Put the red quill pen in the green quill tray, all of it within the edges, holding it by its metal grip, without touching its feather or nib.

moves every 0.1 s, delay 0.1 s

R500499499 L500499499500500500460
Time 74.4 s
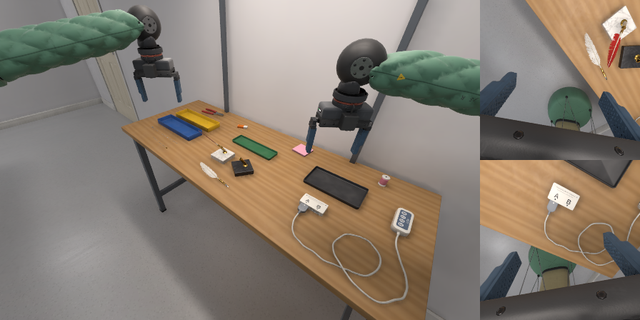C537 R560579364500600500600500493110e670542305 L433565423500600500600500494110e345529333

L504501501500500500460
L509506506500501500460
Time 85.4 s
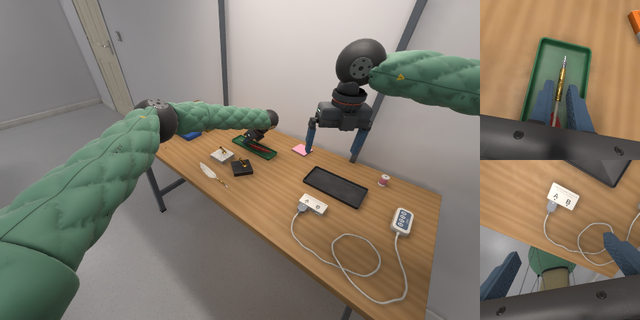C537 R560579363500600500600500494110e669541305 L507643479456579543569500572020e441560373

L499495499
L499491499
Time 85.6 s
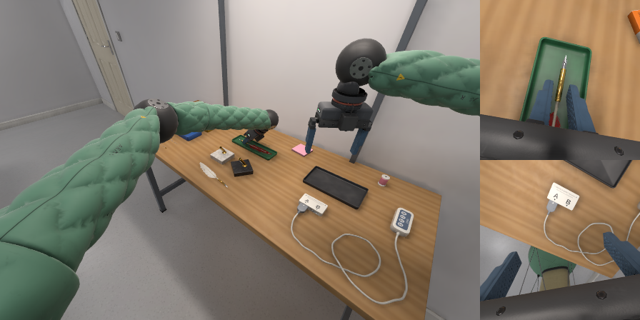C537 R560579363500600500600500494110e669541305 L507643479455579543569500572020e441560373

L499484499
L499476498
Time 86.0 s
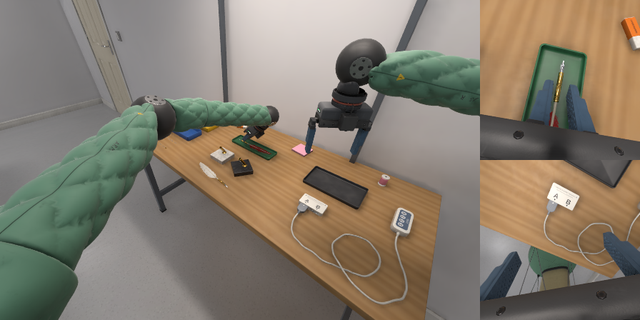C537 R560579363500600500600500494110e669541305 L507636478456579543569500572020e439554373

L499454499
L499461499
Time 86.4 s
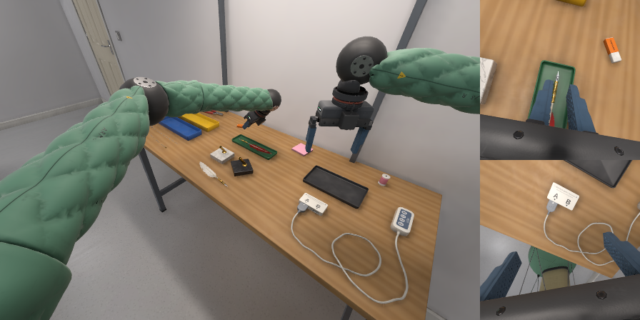C537 R560578364500600500600500494110e669540305 L507618479456579543569500572020e437545373

L499492499
hold
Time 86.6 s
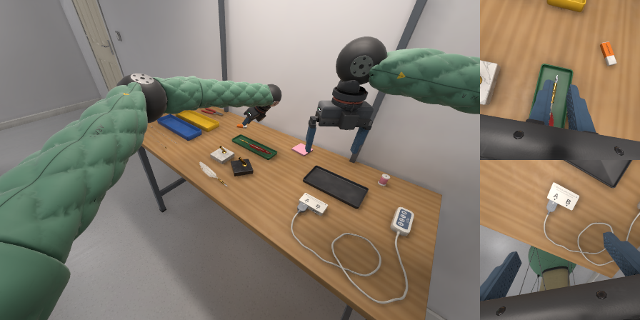C537 R560578364500600500600500494110e669540305 L507615479456579543569500572020e437544373

hold
hold
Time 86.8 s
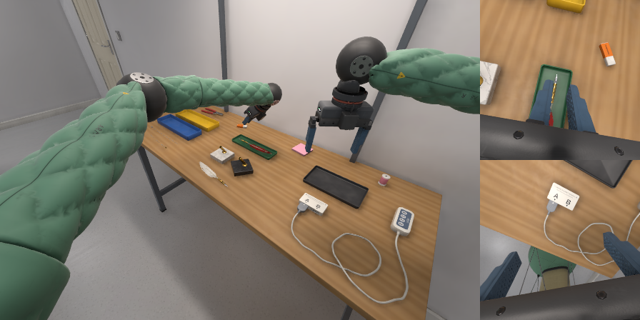C537 R560578364500600500600500494110e669540305 L507615479456579543569500572020e437544373

hold
hold
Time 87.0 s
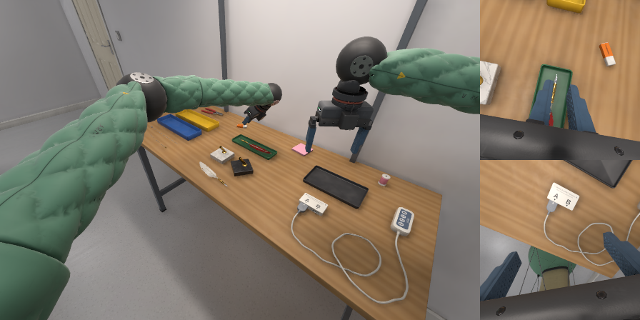C537 R560578363500600500600500494110e669540305 L507615479456579543569500572020e437544373

hold
hold
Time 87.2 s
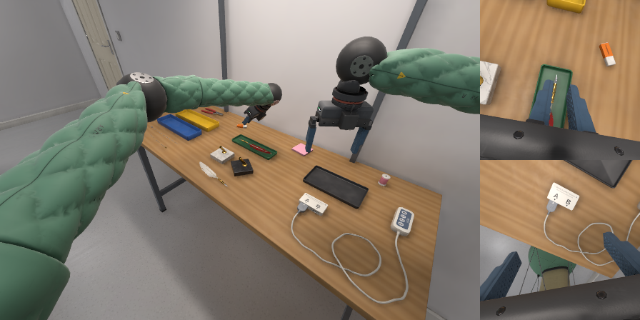C537 R560578364500600500600500494110e669540305 L507615479456579543569500572020e437544373

hold
hold
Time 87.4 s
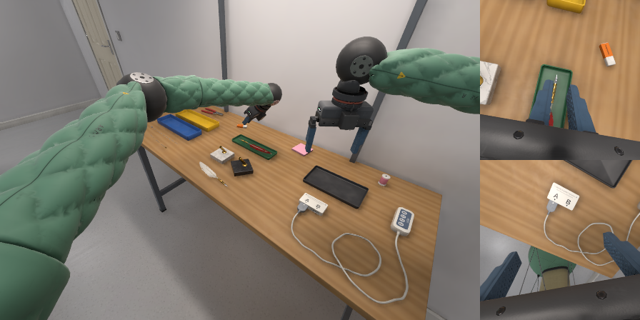C537 R560578364500600500600500494110e669540305 L507615479456579543569500572020e437544373

done
